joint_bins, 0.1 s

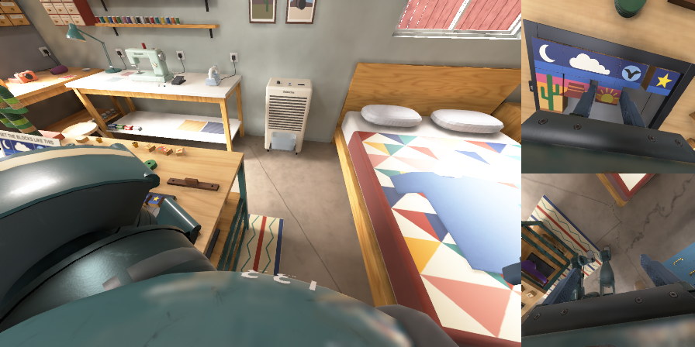R joints 114 57 -93 123 -70 97 -114, 356 -216 319, 0 0 -100, 0 -100 0, 110. L joints 98 128 -121 87 -94 65 -9, 79 670 40, 0 0 -100, 49 -87 0, 44. Torso joints 414. Base. Head 39 44. Camera 93 52 566, 56 46 -69, 64 -77 0

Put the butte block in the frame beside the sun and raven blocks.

128 128 128 128 128 128 128 255 124 129 135 131 129 132 129 124 128 128 128 128 128 128
